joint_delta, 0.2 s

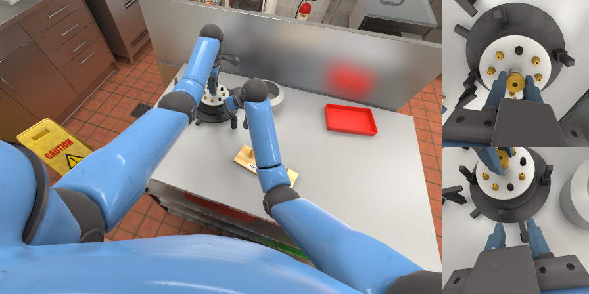R joints -26 30 93 7 -89 -10, 629 86 1025, 45 35 -82, 62 -78 0, 39. L joints -3 61 40 0 -100 94, 733 180 1011, 0 0 -100, 100 2 0, 31. Torso joints 696. Base. Camera 97 14 1606, 50 11 -86, 21 -98 0

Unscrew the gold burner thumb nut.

R500500501500500500500 L500498505499497770489 B500500500
